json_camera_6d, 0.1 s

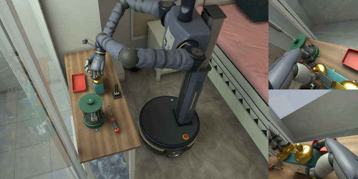R -254 -123 1454, 25 95 -19, -96 21 -19, 52, tips 15 13 124, 24 80 125, 6 80 125, -10 43 56, -22 42 51. L -222 -80 1330, -1 65 76, 28 -73 62, 20, tips 15 -29 124, 24 -65 125, 7 -64 125, -10 -40 64, -22 -39 59. Base. Camera 1124, 1 -64 -77
{"right": {"position": [-0.254, -0.123, 1.454], "rotation": [0.140, -0.231, -0.963, -0.958, 0.213, -0.191], "gripper": 0.052, "thumb": [0.015, 0.013, 0.124], "index": [0.024, 0.080, 0.125], "middle": [0.006, 0.080, 0.125], "ring": [-0.010, 0.043, 0.056], "little": [-0.022, 0.042, 0.051]}, "left": {"position": [-0.222, -0.080, 1.330], "rotation": [-0.960, -0.221, 0.169, 0.278, -0.731, 0.623], "gripper": 0.020, "thumb": [0.015, -0.029, 0.124], "index": [0.024, -0.065, 0.125], "middle": [0.007, -0.064, 0.125], "ring": [-0.010, -0.040, 0.064], "little": [-0.022, -0.039, 0.059]}, "base": [0.000, 0.000, 0.000]}

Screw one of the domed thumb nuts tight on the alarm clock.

{"right": {"position": [-0.254, -0.123, 1.455], "rotation": [0.141, -0.229, -0.963, -0.958, 0.213, -0.191], "gripper": 0.038, "thumb": [0.015, 0.043, 0.117], "index": [0.023, 0.066, 0.123], "middle": [0.006, 0.063, 0.120], "ring": [-0.010, 0.043, 0.056], "little": [-0.022, 0.042, 0.051]}, "left": {"position": [-0.221, -0.080, 1.330], "rotation": [-0.959, -0.222, 0.175, 0.282, -0.732, 0.620], "gripper": 0.020, "thumb": [0.015, -0.030, 0.124], "index": [0.023, -0.065, 0.125], "middle": [0.007, -0.064, 0.125], "ring": [-0.010, -0.040, 0.066], "little": [-0.021, -0.040, 0.059]}, "base": [0.000, 0.000, 0.000]}
